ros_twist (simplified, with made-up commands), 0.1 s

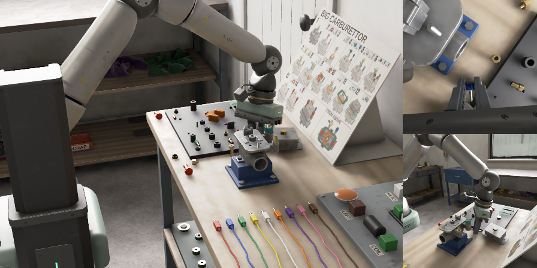R 134 -513 869, -16 20 -97, 78 63 0, 13. Camera -1285 -23 1649, 87 -22 -44, -26 -96 -3

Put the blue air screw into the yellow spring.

twist: {linear: {x: 0.030, y: 0.002, z: 0.055}, angular: {x: 0.01, y: 0.00, z: 0.52}}
gripper: {position: 0.010}
